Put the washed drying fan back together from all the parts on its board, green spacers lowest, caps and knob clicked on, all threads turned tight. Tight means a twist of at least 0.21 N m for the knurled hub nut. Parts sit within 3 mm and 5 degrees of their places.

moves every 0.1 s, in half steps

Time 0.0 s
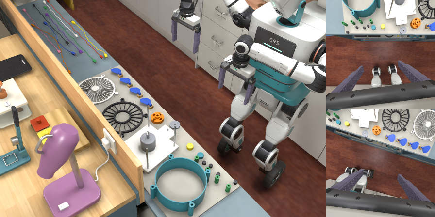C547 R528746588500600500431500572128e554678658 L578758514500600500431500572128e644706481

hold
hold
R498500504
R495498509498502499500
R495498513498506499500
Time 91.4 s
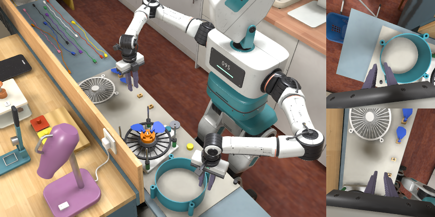C547 R465785555504600497577499563024e486715625 L543793421500600500411500545025e617715413

R477534597502506498500
R479536596502506500500
R480538594502506500500
R478542593502504500500
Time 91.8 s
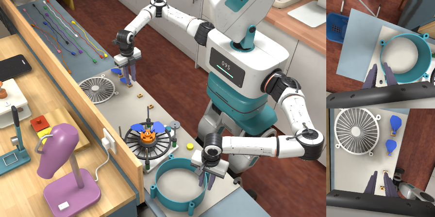C547 R460793576504600497580498560024e496724640 L543793421500600500411500545025e617715413

R478544591502504500500
R479544586500506498500
R485540568
R490534543502502500500
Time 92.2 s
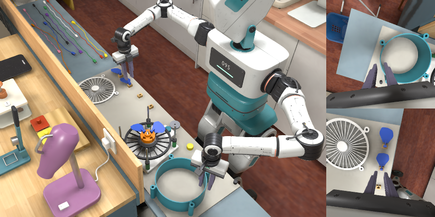C547 R456802593505600497582497558024e504729648 L543793421500600500411500545025e617715413

R494522521
R498510508502502500500
hold
hold
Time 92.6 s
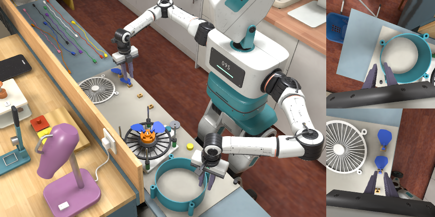C547 R456804595505600498582497557024e505729649 L543793421500600500411500545025e617715413

hold
hold
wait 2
R500510500
R498522500500498502500
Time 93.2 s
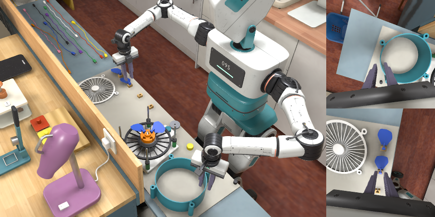C547 R455806595505600498582497557024e505729649 L543793421500600500411500545025e617715413

R498530500
R500530500
R500526500
R500522500500500500476
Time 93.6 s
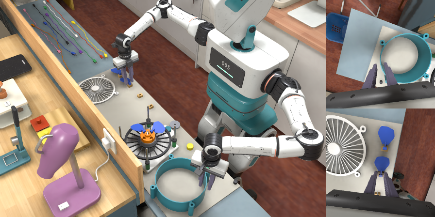C547 R455812594504600498582498558024e504729648 L543793421500600500411500545025e617715413

hold
R500504502
hold
R500500500
hold
R500498500
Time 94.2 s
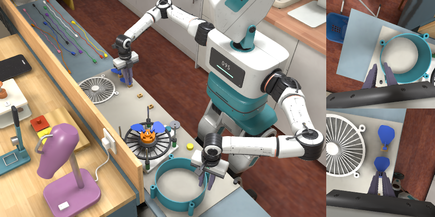C547 R455813595504600498582498558012e504729648 L543793421500600500411500545025e617715413

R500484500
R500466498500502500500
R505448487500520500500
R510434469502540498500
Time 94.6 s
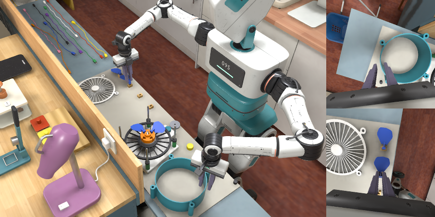C547 R456806593504600497585498552012e505729649 L543793421500600500411500545025e617715413

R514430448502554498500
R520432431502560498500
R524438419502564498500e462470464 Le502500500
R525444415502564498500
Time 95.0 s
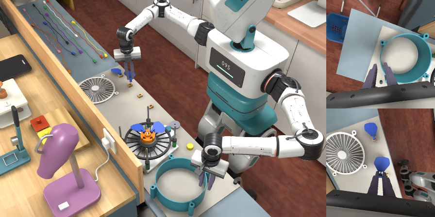C547 R460791579504600498599497510013e499725643 L543793421500600500411500545025e617715413

R525448413502564500500
R528454412502564500500
R526456409502564498500e459456437
R526460407500564498500e464452434
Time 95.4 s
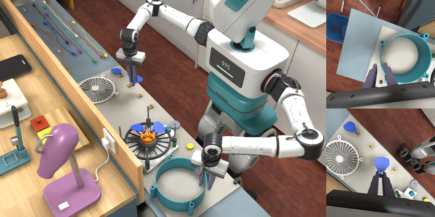C547 R466780559503600499592497462012e489716631 L543793421500600500411500545025e617715413

R527462405500566500500e469454431
R529464406500566500500e472456423
R529468406500564500500e477456418
R527470403500564500500
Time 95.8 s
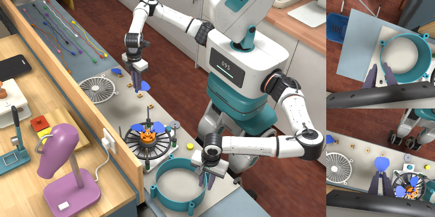C547 R472772538502600499563498423012e483706613 L543793421500600500411500545025e617715413

R527474403500564500500
R529478404500564500500
R529480402502564500500
R530484400500564500500
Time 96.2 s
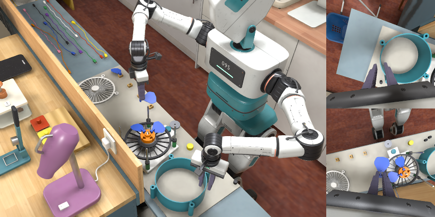C547 R478767517502600500519500402012e481698592 L543793421500600500411500545025e617715413

R530492400500564502500e517470403
R529498402500564502500
R529508404500564502500
R527524405500564500500
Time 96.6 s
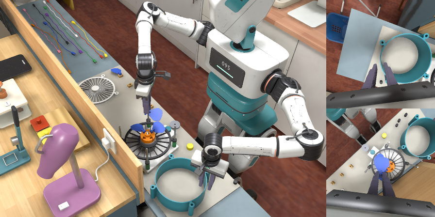C547 R485767495500600500470501405012e486693569 L543793421500600500411500545025e617715413

R522544419500562500500
R518558438498556502500
R511554465498542502500
R502542488500528502500
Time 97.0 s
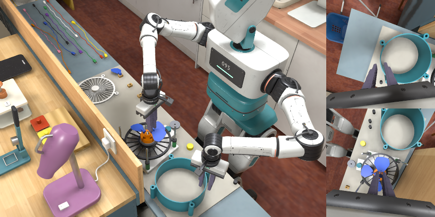C547 R489778481500600500434500425012e489697555 L543793421500600500411500545025e617715413

R498522498500514500500
hold
hold
hold
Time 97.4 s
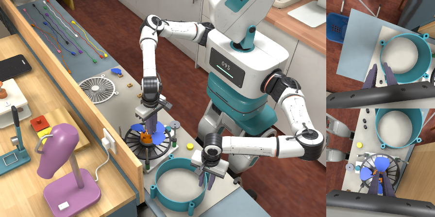C547 R489780480500600500430500429012e489698554 L543793421500600500411500545025e617715413

hold
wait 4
R502500500496502499500
R502500500494504497500
R502500500493504493500
